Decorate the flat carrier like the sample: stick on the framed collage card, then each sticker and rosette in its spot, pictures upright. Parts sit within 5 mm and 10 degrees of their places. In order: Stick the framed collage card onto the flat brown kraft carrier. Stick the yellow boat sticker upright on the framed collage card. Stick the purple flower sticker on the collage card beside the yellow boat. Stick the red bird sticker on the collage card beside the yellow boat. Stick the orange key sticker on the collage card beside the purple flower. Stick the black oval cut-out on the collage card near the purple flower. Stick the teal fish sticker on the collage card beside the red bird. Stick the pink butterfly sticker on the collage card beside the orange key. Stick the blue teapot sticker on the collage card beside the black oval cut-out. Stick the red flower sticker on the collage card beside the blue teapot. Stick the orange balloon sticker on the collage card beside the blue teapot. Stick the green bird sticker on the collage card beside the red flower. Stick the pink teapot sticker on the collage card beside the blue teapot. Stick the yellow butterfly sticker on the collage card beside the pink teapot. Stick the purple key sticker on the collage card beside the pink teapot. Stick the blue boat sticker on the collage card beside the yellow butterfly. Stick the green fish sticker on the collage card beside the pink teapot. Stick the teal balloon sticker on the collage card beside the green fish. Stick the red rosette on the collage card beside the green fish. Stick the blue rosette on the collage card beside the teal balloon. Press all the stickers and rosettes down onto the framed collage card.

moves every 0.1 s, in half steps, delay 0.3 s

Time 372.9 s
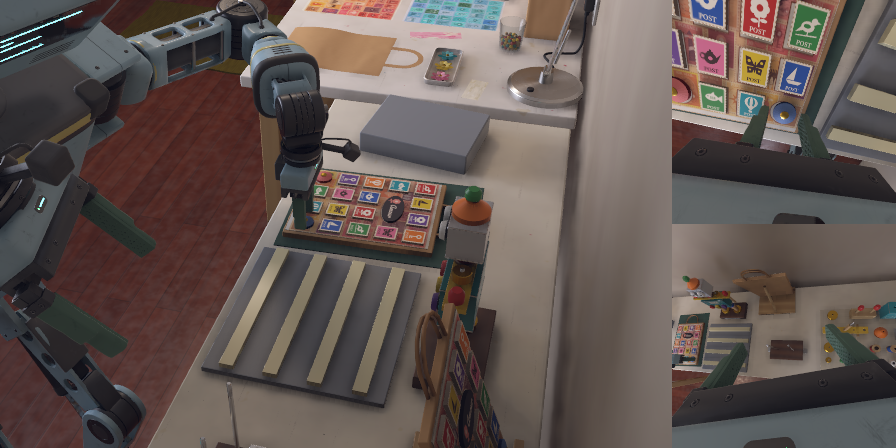C539 R451631379565576502497505400110e345624376 L480735539500600500478500403042e450677611

L509500536493500501511
L507500529
L505502519
L502508510
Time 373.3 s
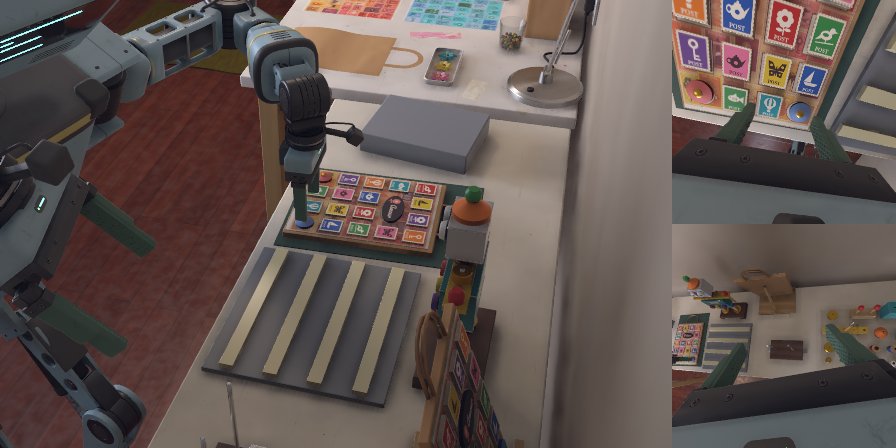C539 R451631379565576502497505400110e345624376 L482732546499600496478496403078e444673615

L501516503
L500522500
L498522499
L501512498498500499500
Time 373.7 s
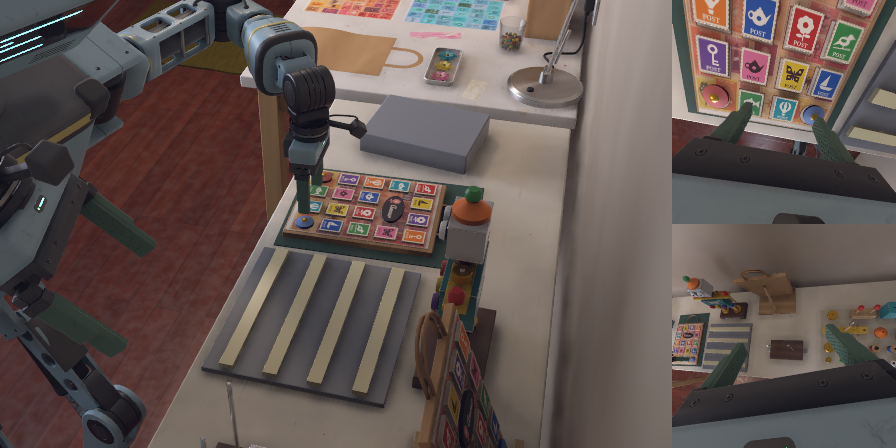C539 R451631379565576502497505400110e345624376 L483733551499600494478494403084e440671618

L500506500
L500494500
L500484504502500501500
L508484532509500499500
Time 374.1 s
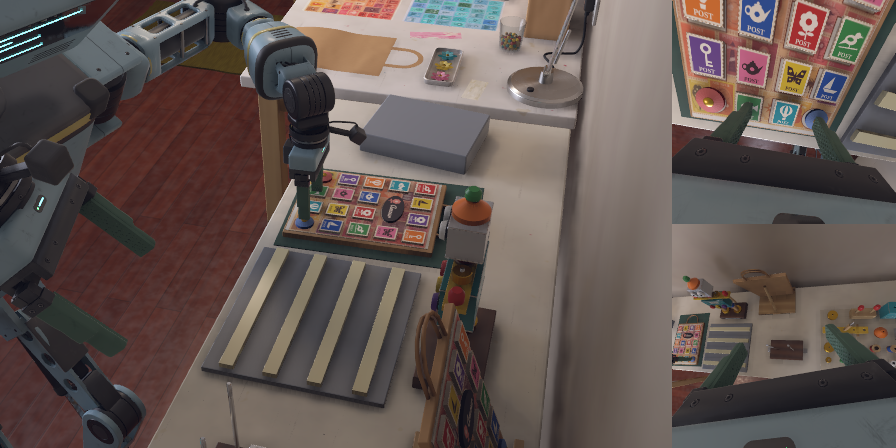C539 R451631379565576502497505400110e345624376 L483736551500600493478493403084e440671618

L514492556517500496500
L512502555515500495500
L508508538510500498500
L506514518
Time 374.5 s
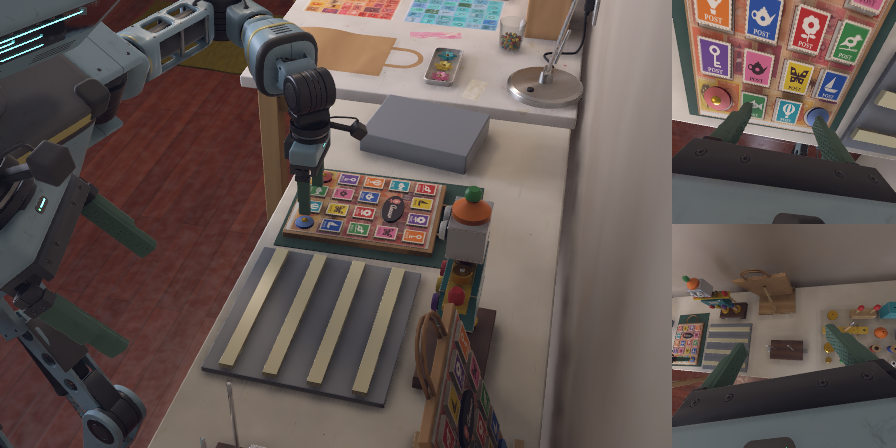C539 R451631379565576502497505400110e345624376 L483734553500600496478496403084e439671618

L502518505
L500514500
L500504500
L500494500e502508501
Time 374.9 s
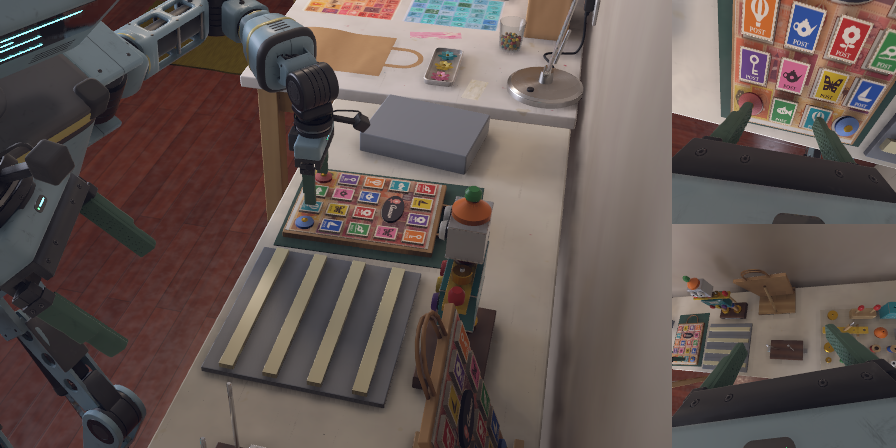C539 R451631379565576502497505400110e345624376 L485735562502600504478504403084e437669620

L505482498
L534482490496500500500
L558496485493500501500
L557508487493500501500
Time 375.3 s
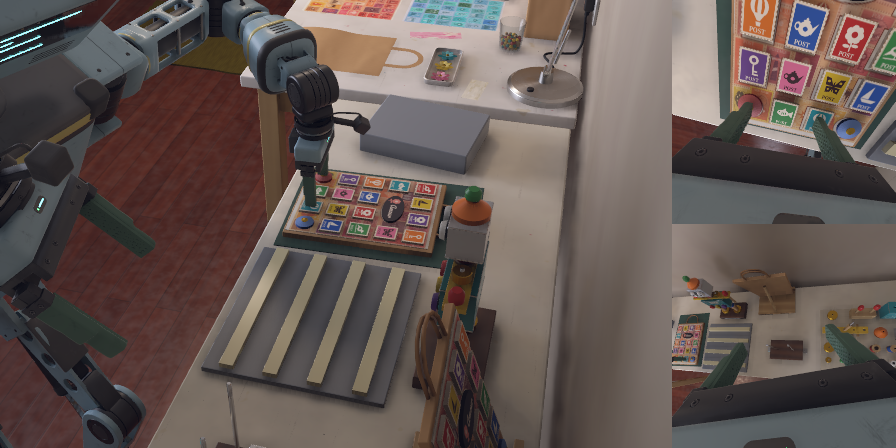C539 R451631379565576502497505400110e345624376 L485735562501600504478505403084e437670620

L541514491495500502500
L518518494
L503518499
L500512500
